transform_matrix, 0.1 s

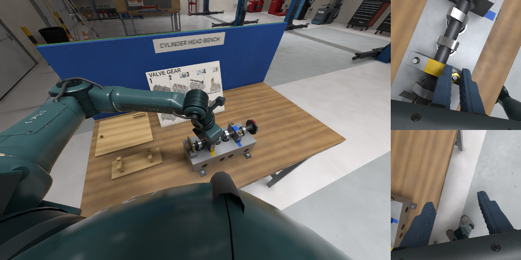R 376 -418 389, 28 -15 -95, -51 -86 -1, 58. L 421 1 168, 25 -28 -93, -73 -68 0, 12. Base. Head 10 49. Camera 106 14 567, 65 12 -75, 18 -98 0
right matrix: 0.815 -0.508 0.279 0.376 -0.485 -0.861 -0.151 -0.418 0.317 -0.012 -0.948 0.389; gripper: 0.058
left matrix: 0.630 -0.734 0.254 0.421 -0.679 -0.679 -0.279 0.001 0.377 0.004 -0.926 0.168; gripper: 0.012
base: 0.000 0.000 0.000
head: 0.177 0.849

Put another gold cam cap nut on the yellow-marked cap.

left matrix: 0.630 -0.734 0.254 0.421 -0.679 -0.679 -0.279 0.001 0.377 0.004 -0.926 0.164; gripper: 0.000
